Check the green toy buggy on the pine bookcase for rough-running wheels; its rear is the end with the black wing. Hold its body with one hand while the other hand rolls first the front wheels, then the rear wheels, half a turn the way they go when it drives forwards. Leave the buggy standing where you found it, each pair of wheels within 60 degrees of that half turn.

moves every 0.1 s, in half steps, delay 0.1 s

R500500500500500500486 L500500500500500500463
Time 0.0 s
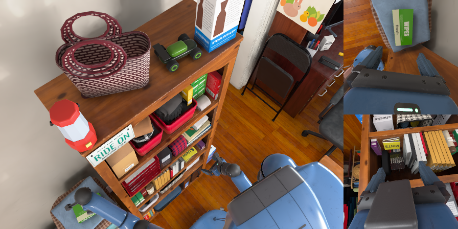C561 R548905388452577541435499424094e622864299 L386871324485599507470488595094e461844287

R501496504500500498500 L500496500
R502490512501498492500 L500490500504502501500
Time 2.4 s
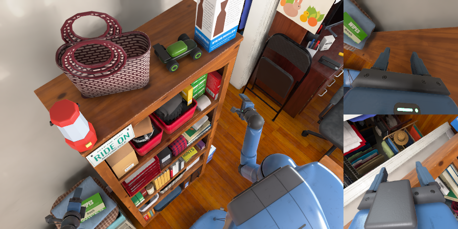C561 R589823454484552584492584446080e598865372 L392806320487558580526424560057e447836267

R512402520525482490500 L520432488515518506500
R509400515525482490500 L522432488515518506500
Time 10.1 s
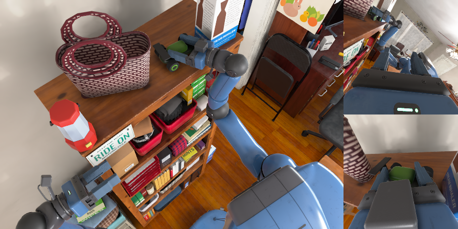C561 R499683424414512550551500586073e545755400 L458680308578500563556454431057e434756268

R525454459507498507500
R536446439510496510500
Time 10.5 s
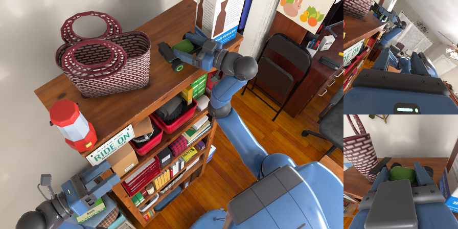C561 R506672412413502548548498588073e546749398 L458680308578500563556454431057e434756268

R550456410512482512500
R544464415511476506500
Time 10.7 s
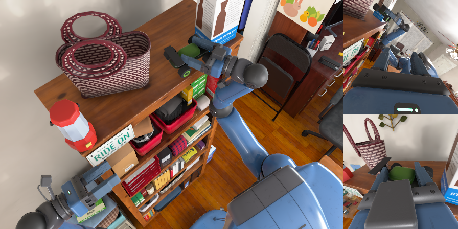C561 R512667402410495543543496590073e548745398 L458680308578500563556454431057e434756268

R533472419510470500500
R519480424508464497500
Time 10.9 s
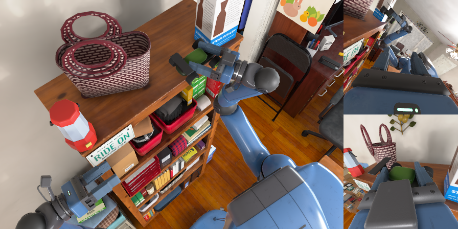C561 R515664392406493533533493594073e553741399 L458680308578500563556454431057e434756268

R503488424505462493500
R489494425503464491500
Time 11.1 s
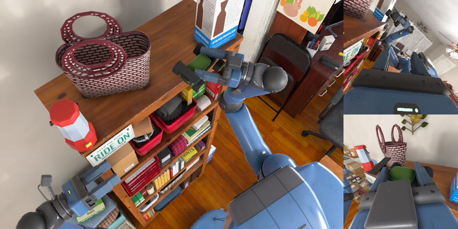C561 R516663384402495519519490598073e557739400 L458680308578500563556454431057e434756268

R479498423503464491500
R468500420503464493500
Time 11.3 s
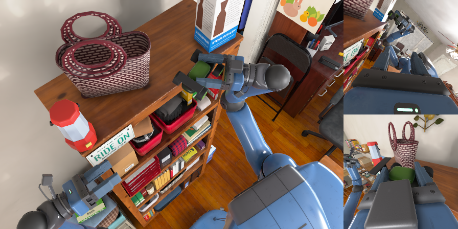C561 R514663376400498505505489599073e556737399 L458680308578500563556454431057e434756268

R466500419503462495500
R464502421503462493500
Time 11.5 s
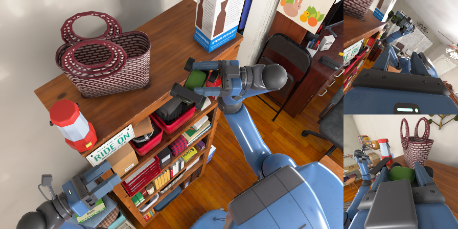C561 R510663367400501491491488599073e552737395 L458680308578500563556454431057e434756268

R465504425501464494500
R467504427501464496500
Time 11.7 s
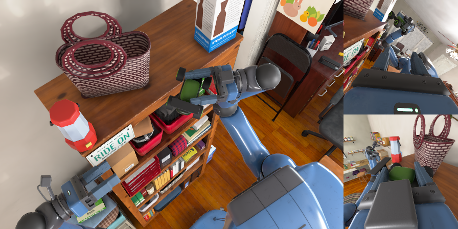C561 R506664358403503477477488597073e546737391 L458680308578500563556454431057e434756268

R467506427501464496500
R467506427501464494500
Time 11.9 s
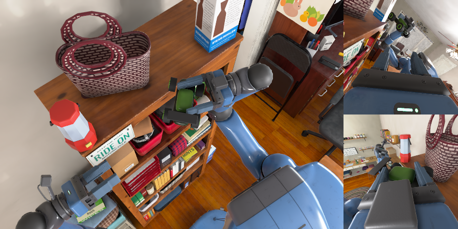C561 R502664350407505464463488592073e541738387 L458680308578500563556454431057e434756268

R465508427501466494500
R465510427501466494500
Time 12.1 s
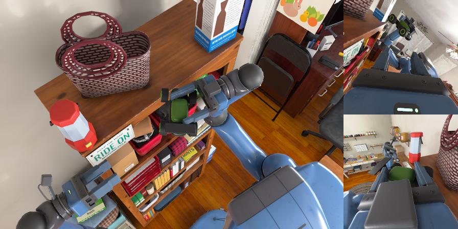C561 R498665342413508452451488586073e536739381 L458680308578500563556454431057e434756268

R465510427501464494500
R465510429499464494500
